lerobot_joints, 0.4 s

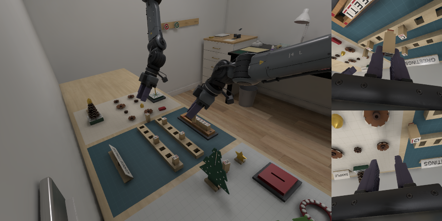R joints 40 62 -107 102 12 -37 87, 391 -323 107, 57 4 -82, -7 100 0, 33. L joints 35 29 -102 103 0 -48 59, 310 -33 124, 39 -41 -83, 74 67 1, 19. Torso joints 786. Base. Camera 697 416 505, -44 -73 -52, -83 55 -7
{"right_j1.pos": 40.3, "right_j2.pos": 62.5, "right_j3.pos": -106.6, "right_j4.pos": 102.1, "right_j5.pos": 12.0, "right_j6.pos": -36.8, "right_j7.pos": 86.9, "right_grip.pos": 35, "left_j1.pos": 35.2, "left_j2.pos": 29.2, "left_j3.pos": -101.5, "left_j4.pos": 102.9, "left_j5.pos": 0.1, "left_j6.pos": -48.4, "left_j7.pos": 58.6, "left_grip.pos": 20, "t1.pos": 786.5, "forward.pos": 0.0, "left.pos": 0.0, "turn_left.pos": 0.0}

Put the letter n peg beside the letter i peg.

{"right_j1.pos": 40.3, "right_j2.pos": 62.5, "right_j3.pos": -106.5, "right_j4.pos": 102.2, "right_j5.pos": 12.0, "right_j6.pos": -36.8, "right_j7.pos": 86.9, "right_grip.pos": 35, "left_j1.pos": 41.3, "left_j2.pos": 20.9, "left_j3.pos": -104.5, "left_j4.pos": 97.3, "left_j5.pos": -18.3, "left_j6.pos": -32.9, "left_j7.pos": 50.3, "left_grip.pos": 0, "t1.pos": 786.1, "forward.pos": 0.0, "left.pos": 0.0, "turn_left.pos": 0.0}
